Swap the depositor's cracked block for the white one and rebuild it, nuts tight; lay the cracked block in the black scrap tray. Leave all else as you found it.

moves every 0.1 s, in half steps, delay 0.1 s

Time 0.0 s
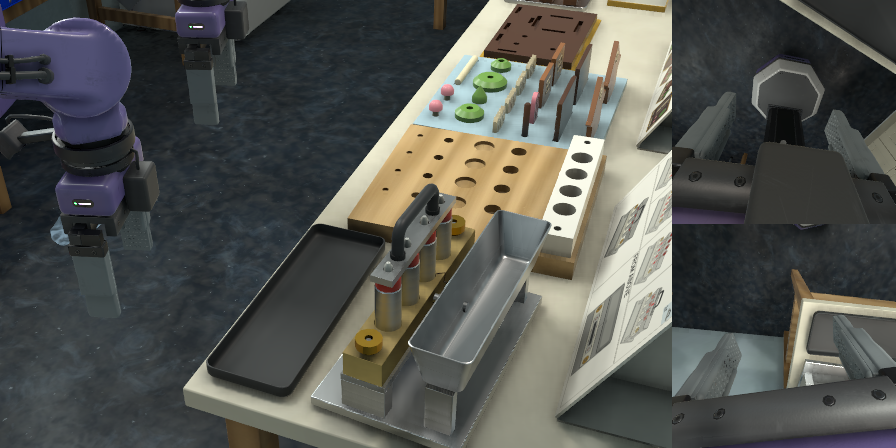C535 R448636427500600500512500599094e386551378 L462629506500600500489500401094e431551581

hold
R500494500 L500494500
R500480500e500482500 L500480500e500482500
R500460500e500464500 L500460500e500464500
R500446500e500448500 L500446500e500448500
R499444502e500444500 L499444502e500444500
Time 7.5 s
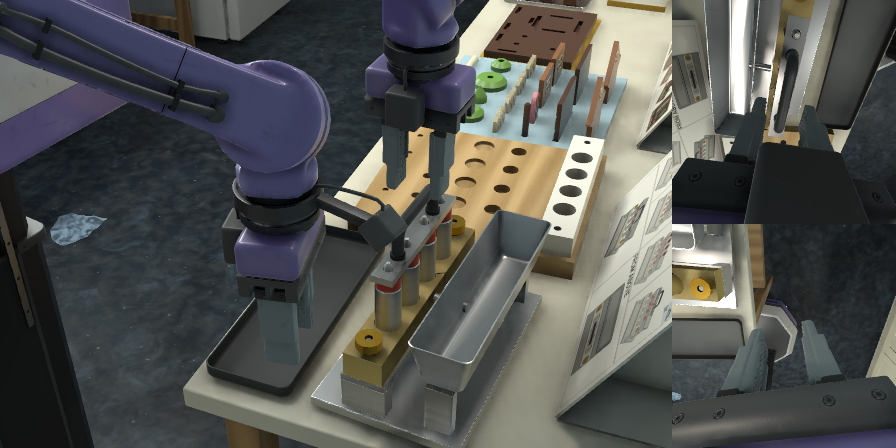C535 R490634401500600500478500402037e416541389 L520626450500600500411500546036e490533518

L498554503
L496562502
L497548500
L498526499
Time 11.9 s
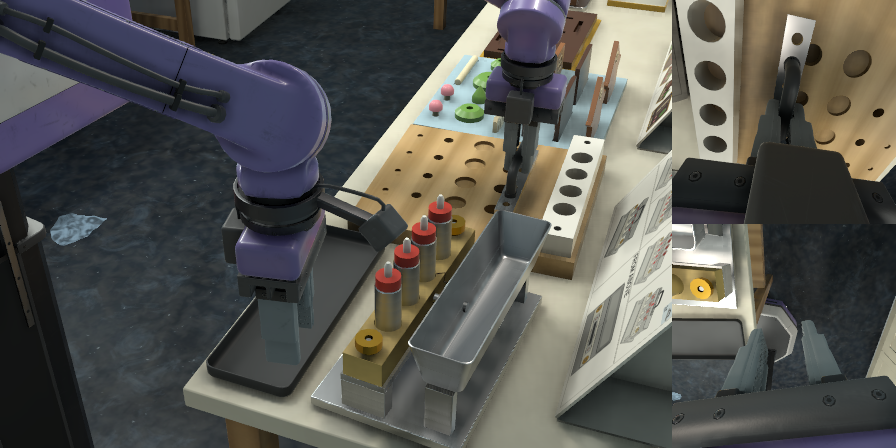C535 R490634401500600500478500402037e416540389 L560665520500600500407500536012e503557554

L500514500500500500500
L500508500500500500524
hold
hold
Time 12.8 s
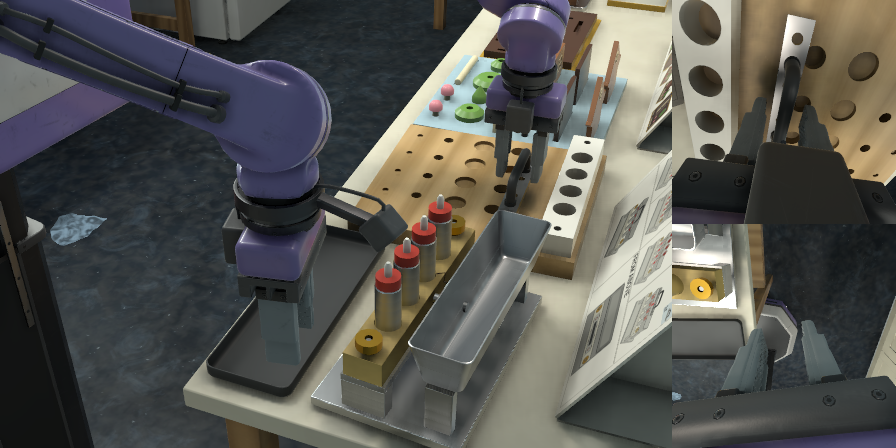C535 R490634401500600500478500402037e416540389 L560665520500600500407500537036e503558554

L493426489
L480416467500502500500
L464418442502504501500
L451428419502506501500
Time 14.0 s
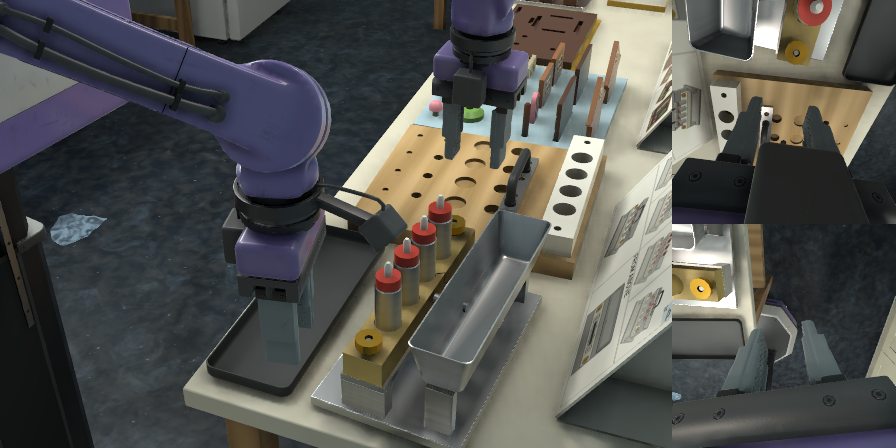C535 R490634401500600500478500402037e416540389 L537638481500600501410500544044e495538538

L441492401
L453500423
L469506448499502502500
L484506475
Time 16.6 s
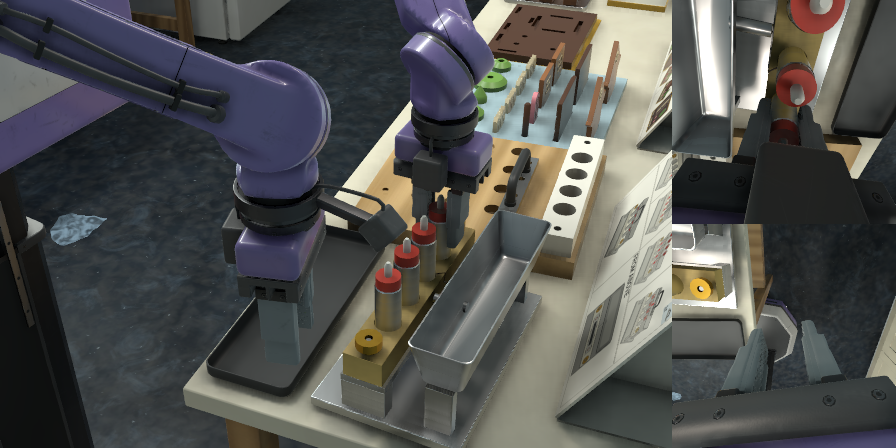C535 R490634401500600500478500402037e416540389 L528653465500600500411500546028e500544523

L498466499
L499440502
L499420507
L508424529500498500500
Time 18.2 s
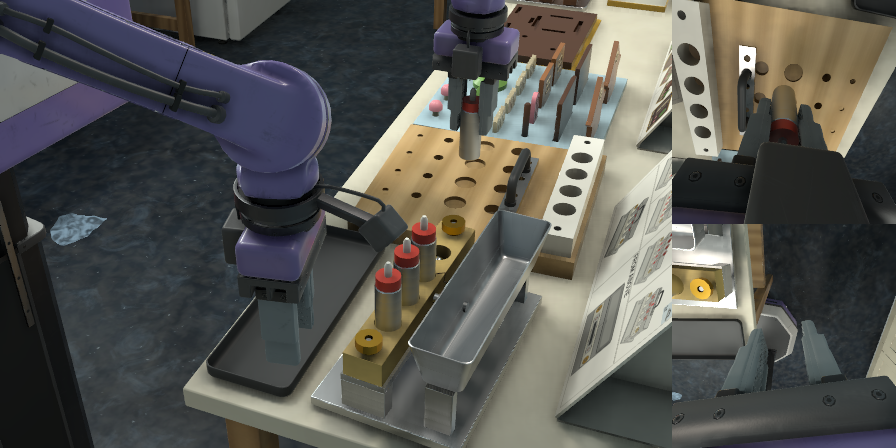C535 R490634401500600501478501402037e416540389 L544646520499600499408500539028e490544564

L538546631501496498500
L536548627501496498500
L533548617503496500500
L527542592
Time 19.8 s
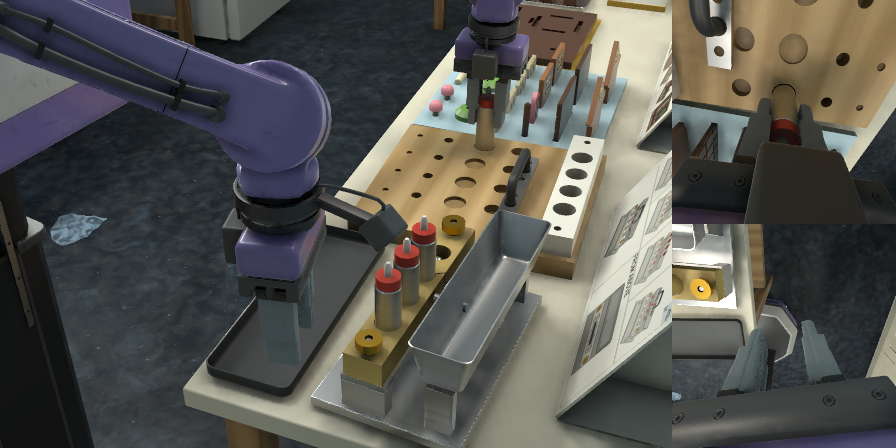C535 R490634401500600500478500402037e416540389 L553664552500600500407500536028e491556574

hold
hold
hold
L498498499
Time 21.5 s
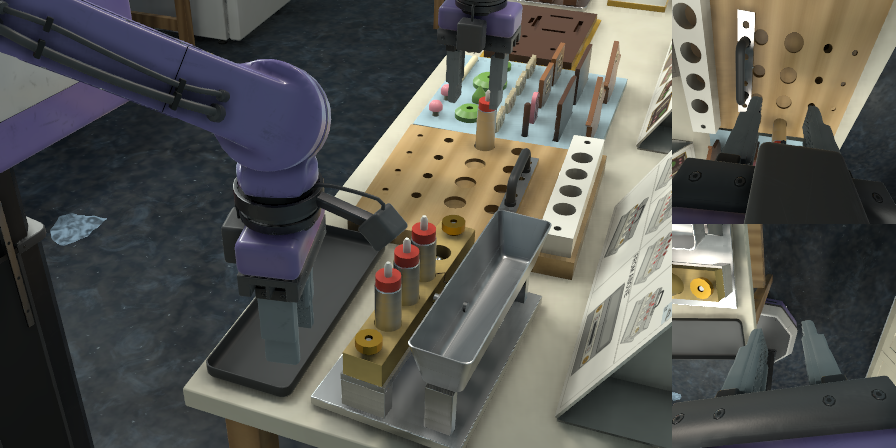C535 R490634401500600500478500402037e416540389 L543639519500600500408500540045e486534555

L459484374500504500500
L460486372498504499500
L460488372498504499500
L458490371497504500500
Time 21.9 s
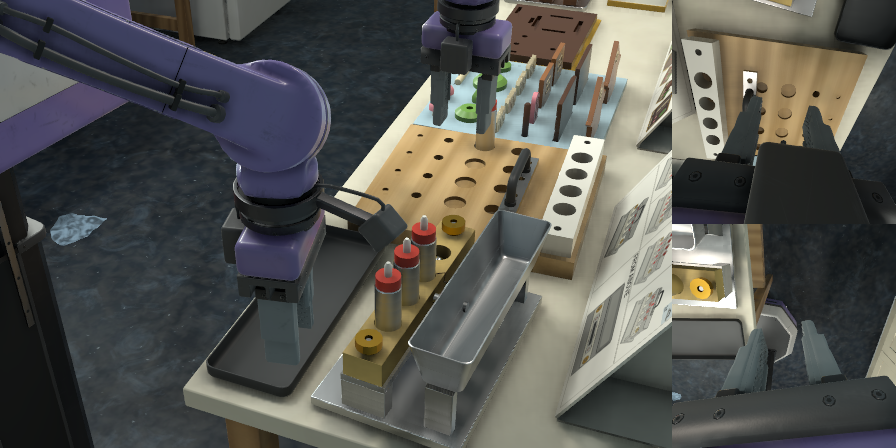C535 R490634401500600500478500402037e416540389 L536637498500600501409500542045e488532544

L460492372499504502500
L460496372499504502500
L460498372497504500500
L462502377497504500500
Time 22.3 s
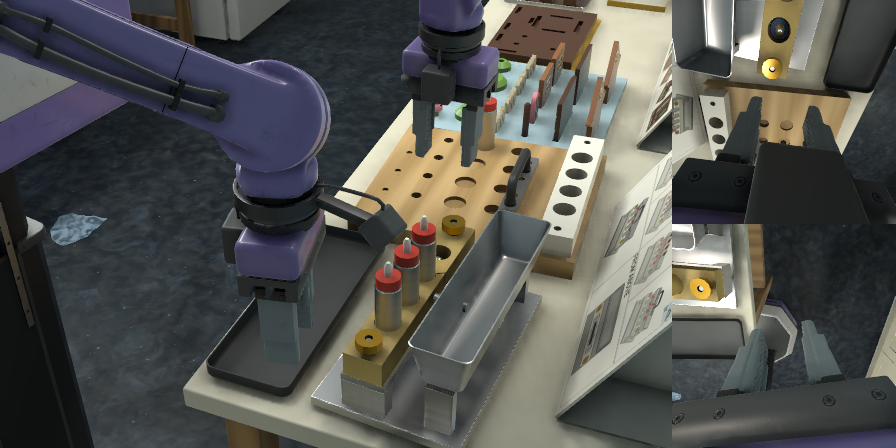C535 R490634401500600500478500402037e416540389 L529636476500600501410499544045e490532530

L463506385
L473510411498502499500
L482512438
L492508468
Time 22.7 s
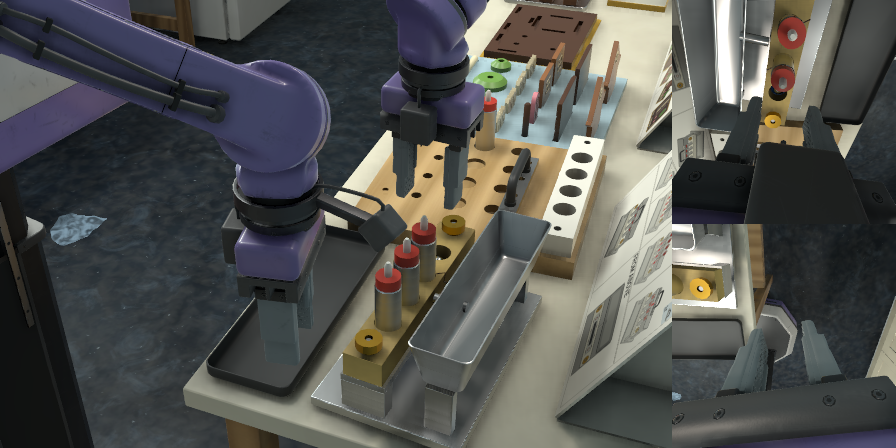C535 R490634401500600500478500402037e416540389 L523637458500600501411500546045e491534518

L497504488
hold
hold
hold
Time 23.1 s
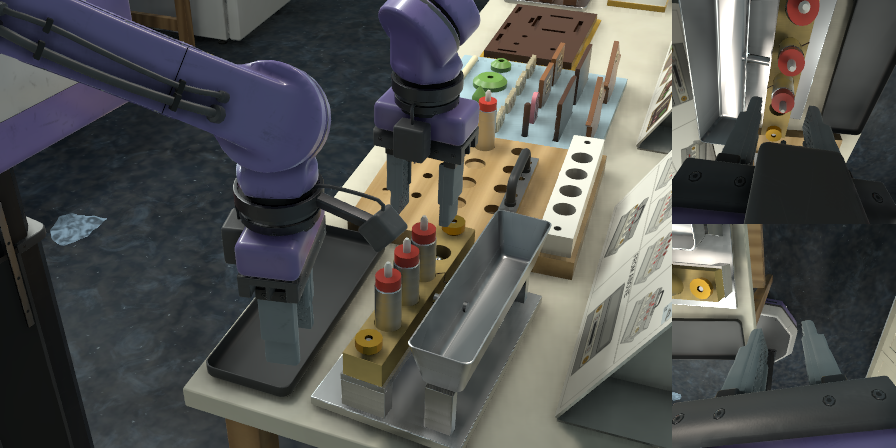C535 R490634401500600500478500402037e416540389 L522638455500600500411500546045e491535517

L501518498
L501540498
L502564501
L502576501e518532471
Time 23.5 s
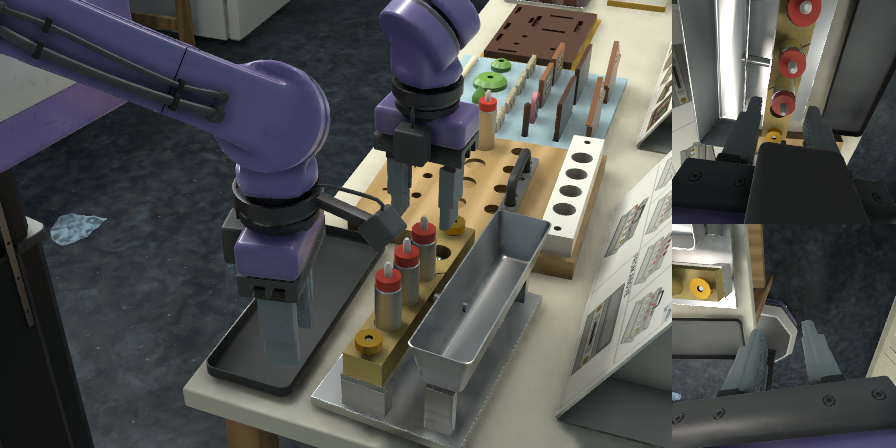C535 R490634401500600500478500402037e416540389 L523641455500600500411500546045e493537515

L502566501
L500548500
L498524499
hold
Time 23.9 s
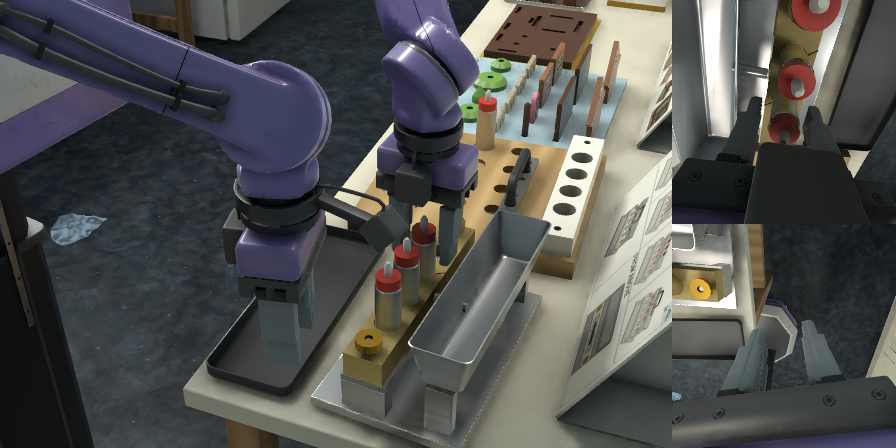C535 R490634401500600500478500402037e416540389 L523652455500600500411500546045e495541512

L500502500
hold
L500500500500500500460
L500500500500500500460
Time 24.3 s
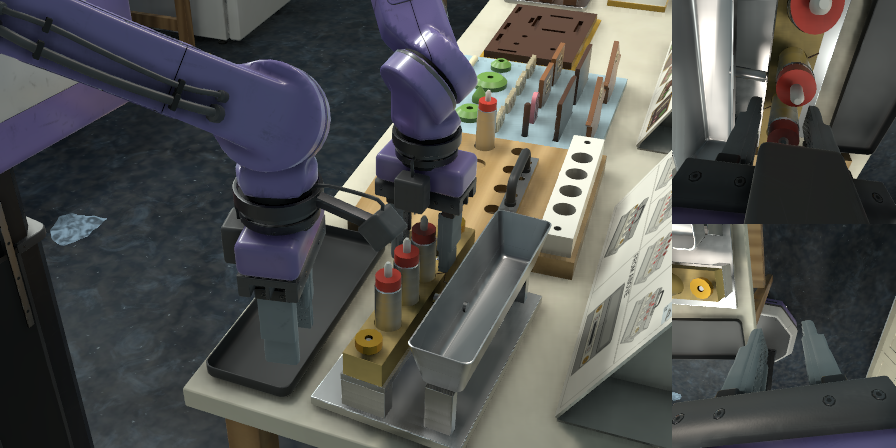C535 R490634401500600500478500402037e416540389 L523653455500600500411500546044e495541511

L500500500500500500470
hold
L500498500
L500486500
L500468500
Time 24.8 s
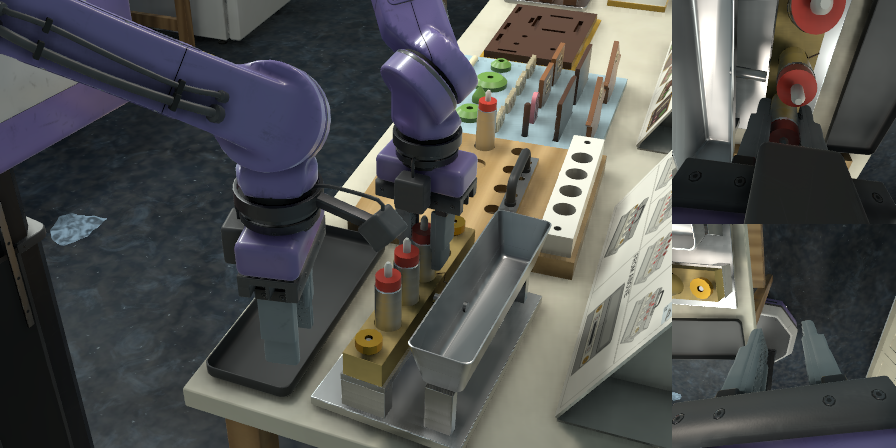C535 R490634401500600500478500402037e416540389 L523652455500600500411500546028e495541512

L500440500
L501422506
L508424526
L514442554500498500500
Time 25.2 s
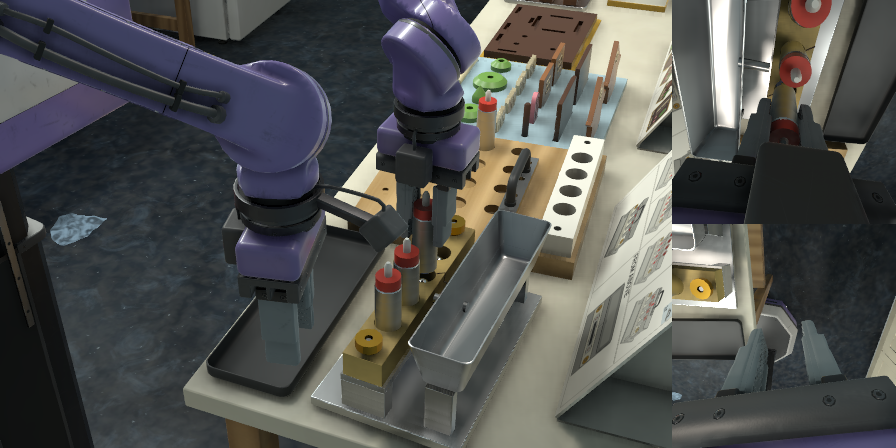C535 R490634401500600501478501402037e416540389 L523641456500600500411501546028e492536516

L527468589500496500500
L534490613502494501500
L540508628e498492584
L539518632502496501500e499498580
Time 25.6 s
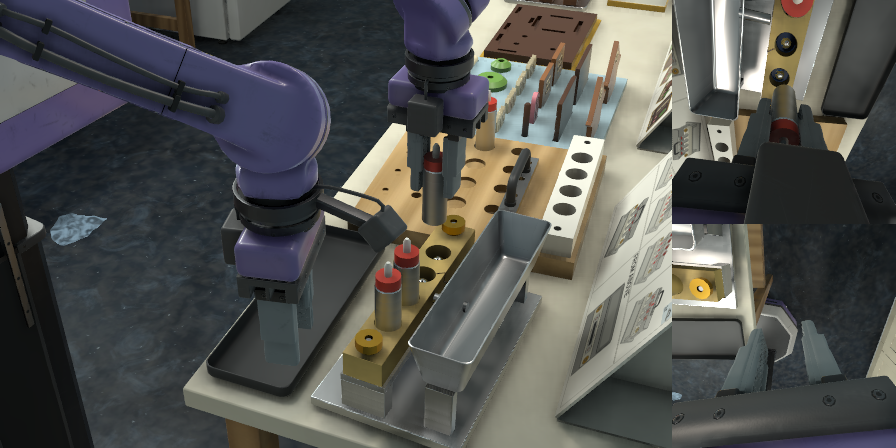C535 R490634401500600501478501402037e416540389 L528638473500600500410500543028e491533530

L539524632500496500500e497504579
L538528631500494500500
L539532629
L539536629503494500500
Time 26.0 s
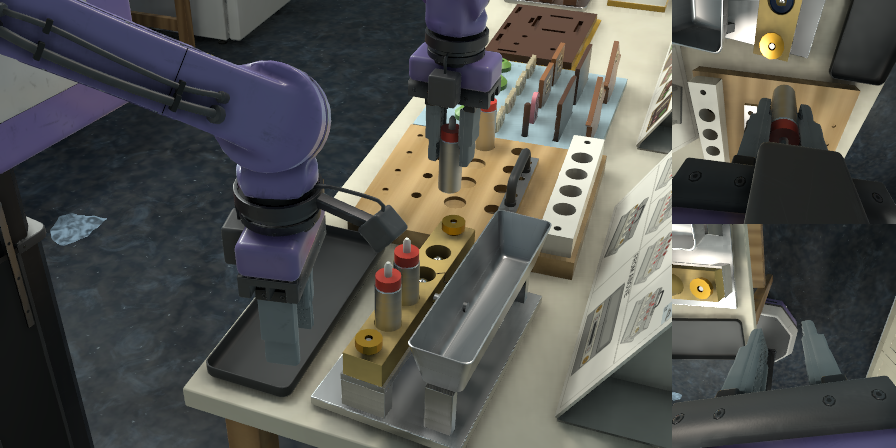C535 R490634401500600501478501402037e416541389 L535642495500600499409500541028e491534544

L539538629
L539540629503494500500
L539542629
L539544626500494500500e502532552
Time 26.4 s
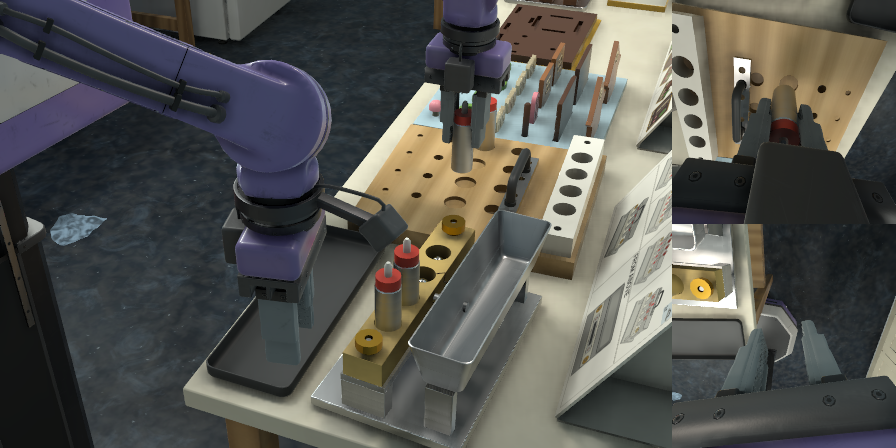C535 R490634401500600501478501402037e416541389 L541649517500600500408500538028e491539555

L538548621
L534548613501496498500
L526542586
L519532560
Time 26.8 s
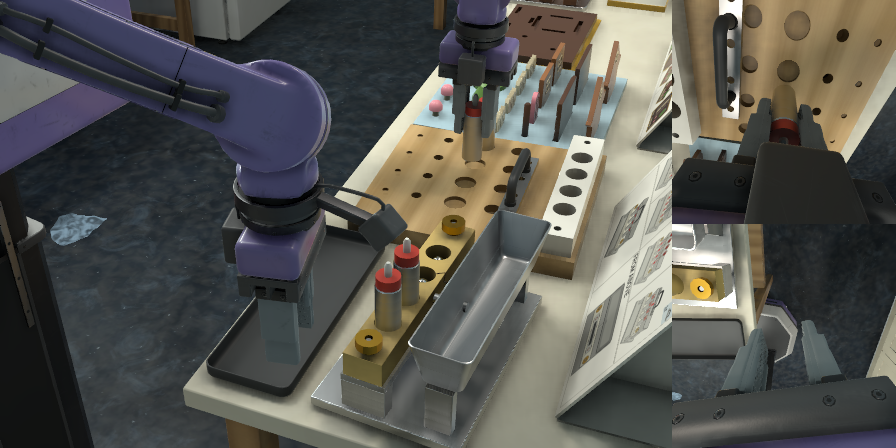C535 R490634401500600500478500402037e416541389 L547657536500600499407500536028e491545563

L509518530
L503508512
hold
hold
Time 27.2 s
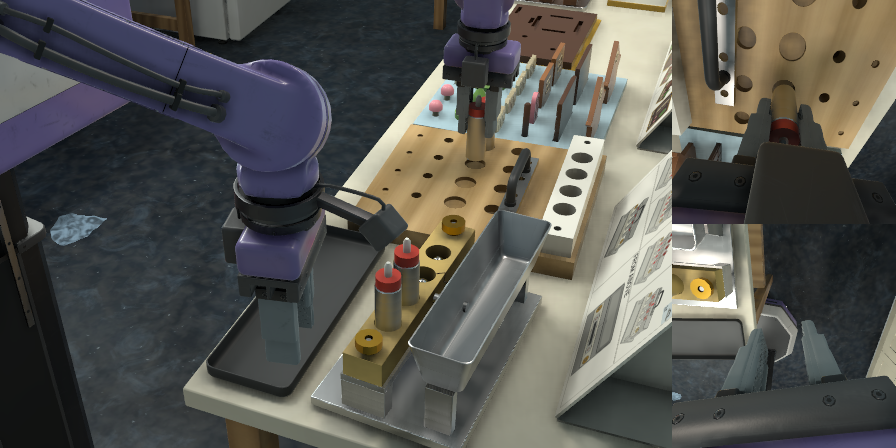C535 R490634401500600500478500402037e416541389 L548660540500600500407500536028e492547565

hold
L500510500
L500520500
L500524500
L501520498
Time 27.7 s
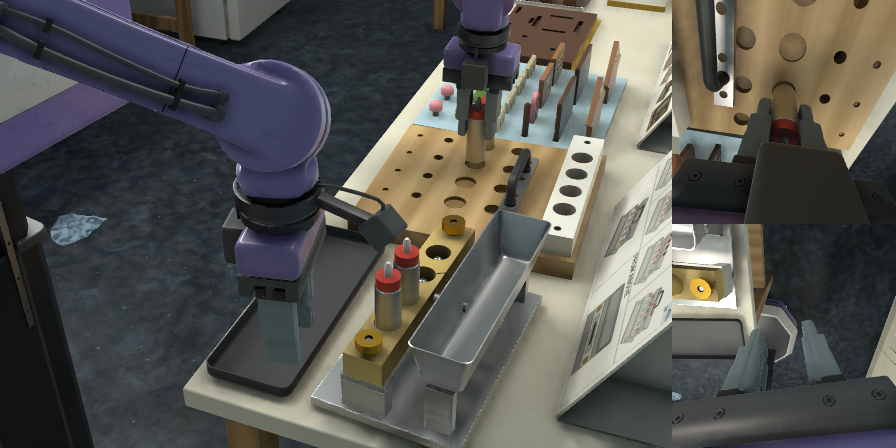C535 R490634401500600500478500402037e416541389 L548662540500600500407500536028e493549564

L500512500
L500508500500500500517
hold
hold
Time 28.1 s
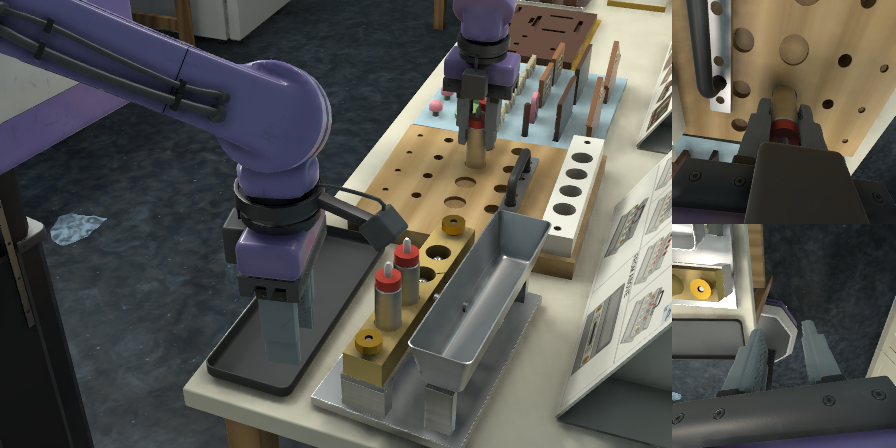C535 R490634401500600500478500402037e416541389 L548664540500600500407500536044e494550564

hold
L500498500
L500484500
L498464499
L496436492
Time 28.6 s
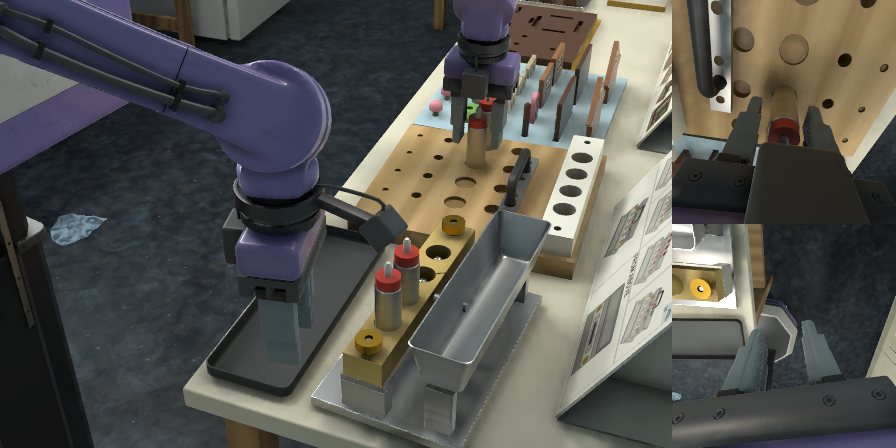C535 R490634401500600500478500402037e416541389 L548663540500600500407500536045e493549564

L492414478
L482408448500502500500
L472416415500504500500
L463434388e486452453
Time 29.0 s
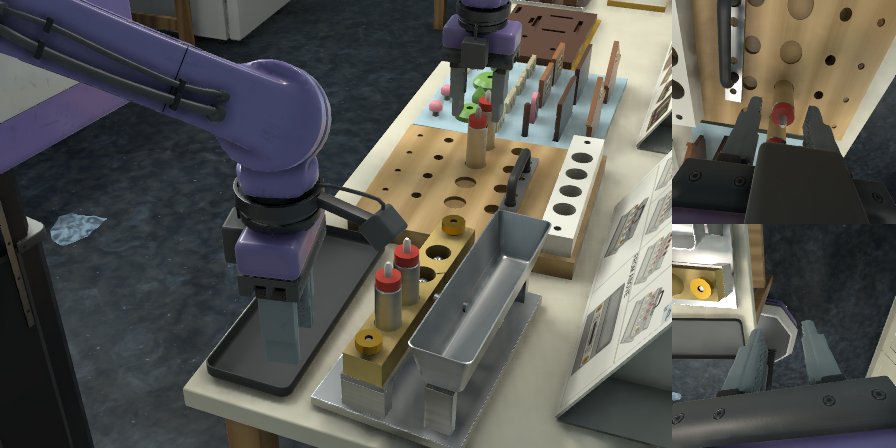C535 R490634401500600500478500402037e416541389 L546648533501600500407501537045e488540563

L459448374502504501500e493458444
L457460370500504503500e501466437
L454468368499506502500
L454474368
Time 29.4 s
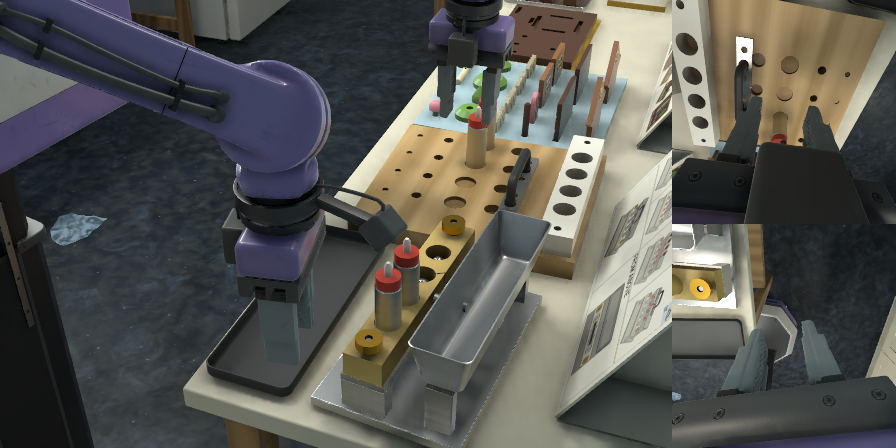C535 R490634401500600500478500402037e416540389 L539640511500600501408500540045e487534553

L453478365497504500500
L454482363499504502500
L454484363499506502500
L454488363e506494411
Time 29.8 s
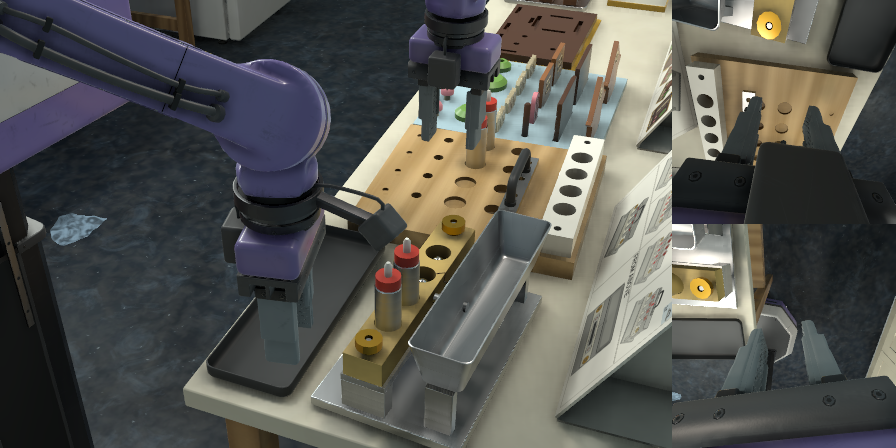C535 R490634401500600500478500402037e416540389 L531637489500600501409500542045e489532540

L454490363498504499500
L454494363498504499500
L454498363497504500500
L456502364497504500500
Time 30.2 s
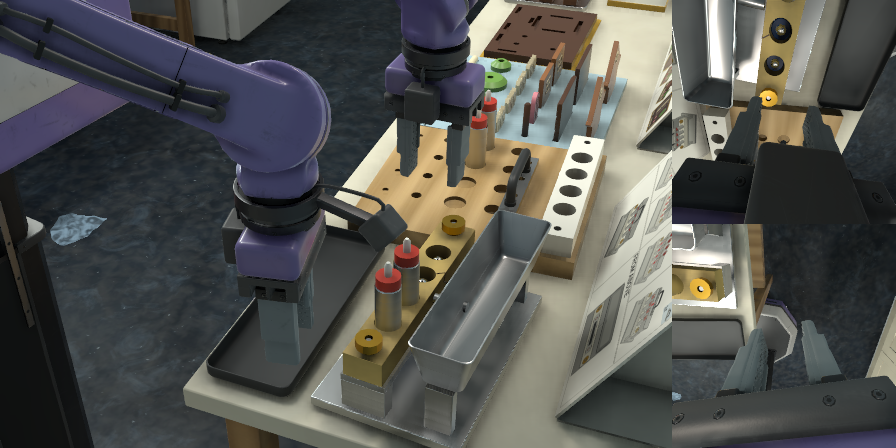C535 R490634401500600500478500402037e416540389 L524635466500600501410500544045e489532524

L459506374497504500500
L467510399
L477512429
L488510463
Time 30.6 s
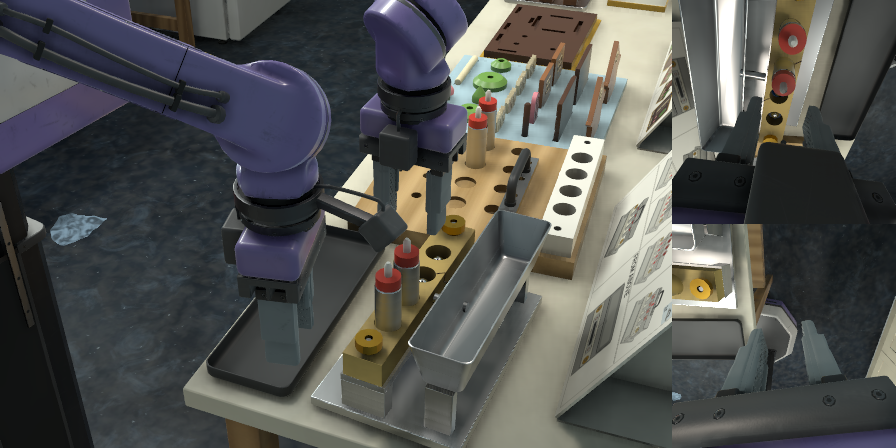C535 R490634401500600501478500402037e416540389 L518637447500600501411500546045e489535511

hold
hold
hold
hold
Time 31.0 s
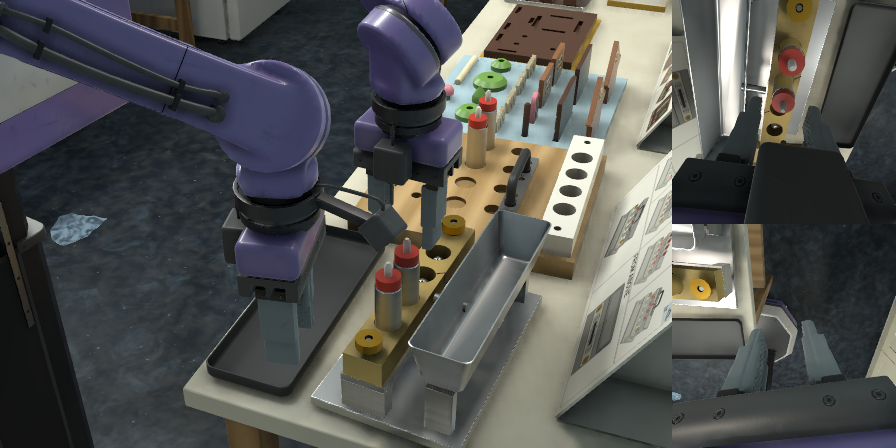C535 R490634401500600500478500402037e416540389 L517638445500600500411500546045e489536509

L501518498
L501538498
L500564500
L502576501e515532471
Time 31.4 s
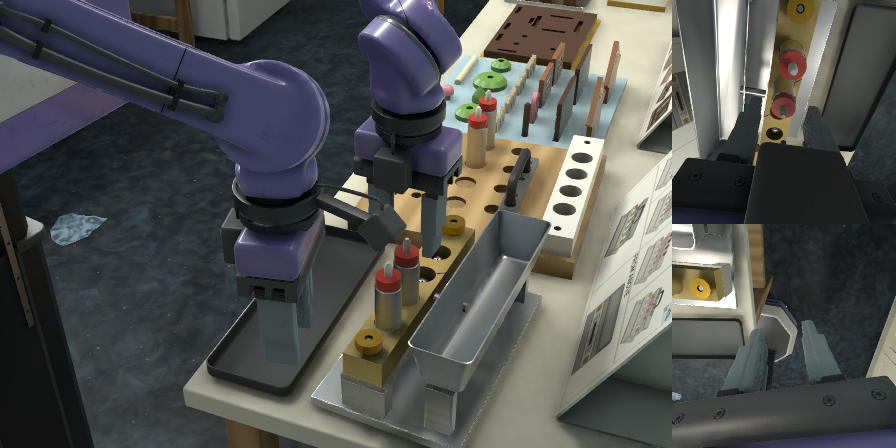C535 R490634401500600500478500402037e416540389 L517643445500600500411500546045e491538508

L502568501
L500548500
L498524499
hold
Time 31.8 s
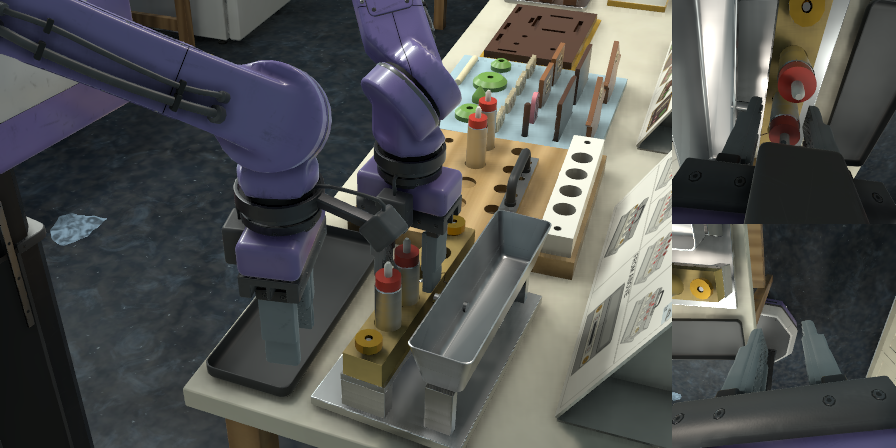C535 R490634401500600501478500402037e416540389 L518652445500600500411500546045e493542504

hold
hold
L500500500500500500460
L500500500500500500460
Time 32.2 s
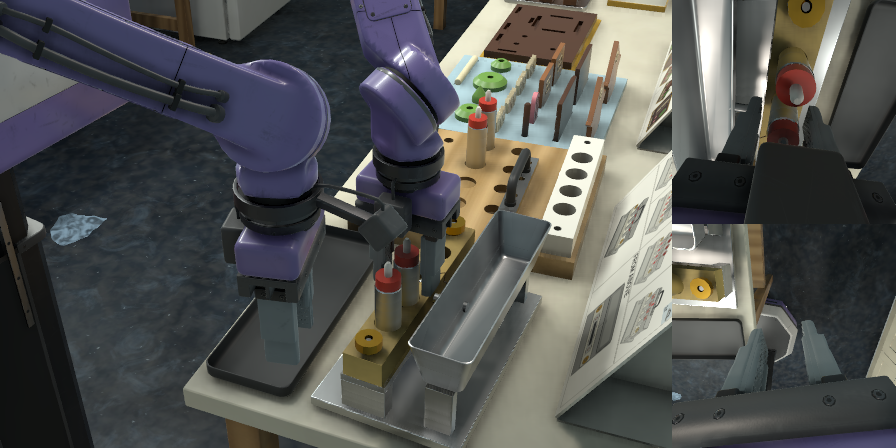C535 R490634401500600500478500402037e416540389 L518653445500600500411500546030e493543504

L500500500500500500470
hold
L500498500
L500486500
L500468500
L499436502
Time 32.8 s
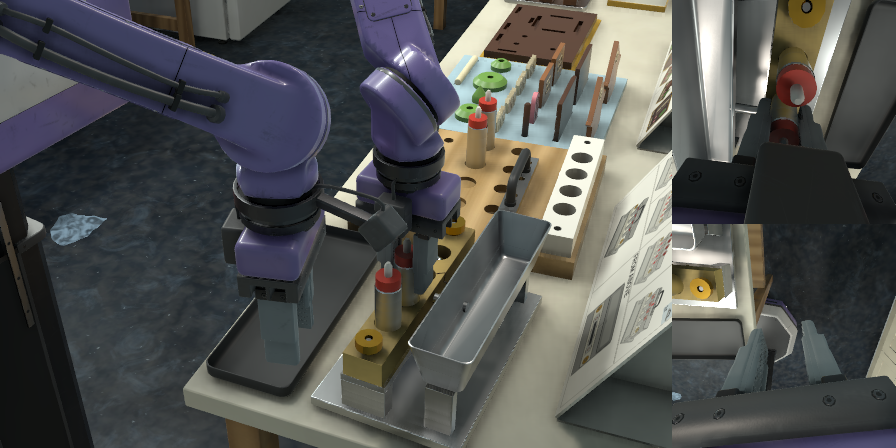C535 R490634401500600501478500402037e416540389 L518652445500600500411500546028e493542505

L501414506
L508412529500498500500
L517428556
L528456591502496501500
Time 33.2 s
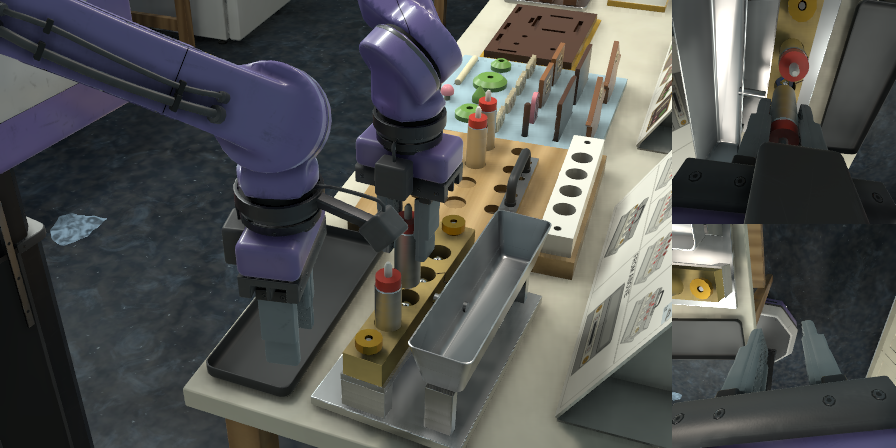C535 R490634401500600501478501402037e416540389 L518639447500600500411501545028e490535512

L537482612502496501500e496476583
L541504626502494501500e501484584
L542518629500494500500e503492581
L540526628
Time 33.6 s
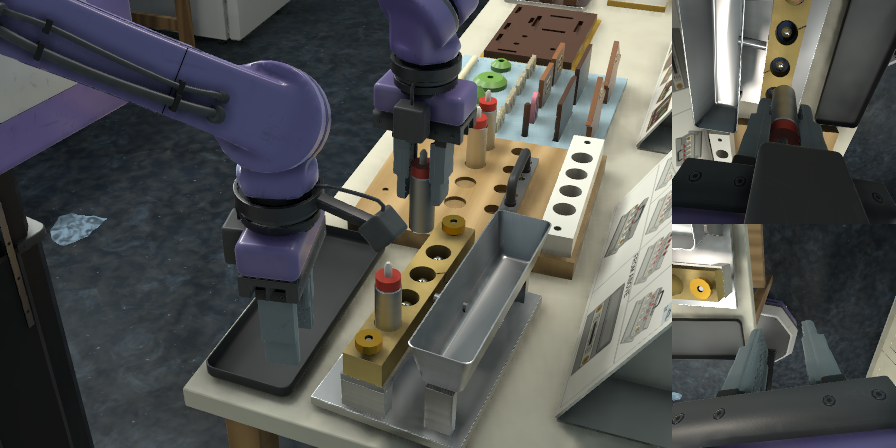C535 R490634401500600501478501402037e416540389 L524636466500600500410500543028e490532527

L539532626501496498500
L539538626503496500500
L539542626503494500500
L540544625
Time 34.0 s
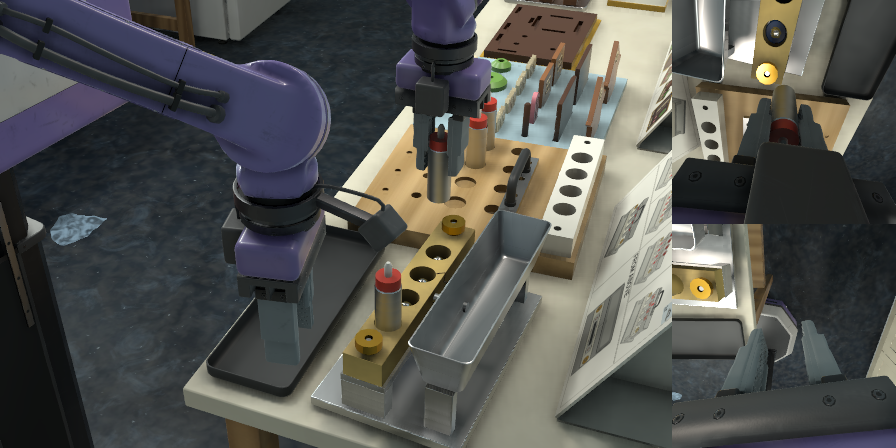C535 R490634401500600501478501402037e416540389 L531641487500600500409500541028e491533540

L538546623500494500500
L538548621e506526558
L538552621500494500500
L537554615
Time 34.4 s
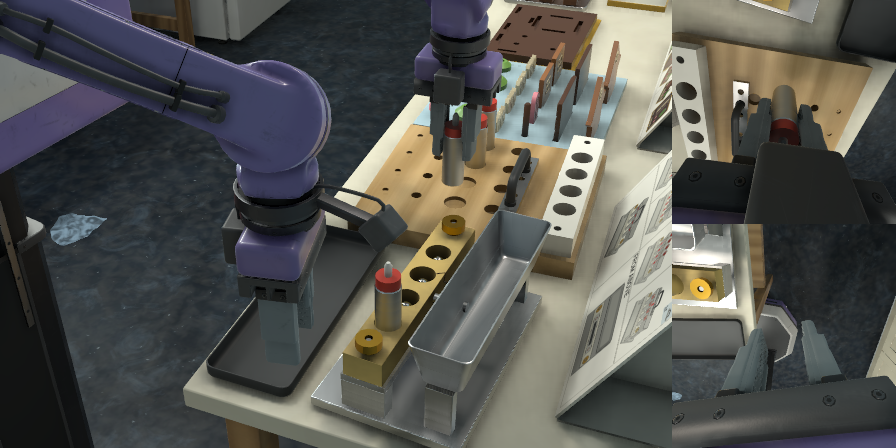C535 R490634401500600501478501402037e416541389 L537649508500600499408500538028e492538551

L535552605501496498500
L526546581
L517536556
L508520529
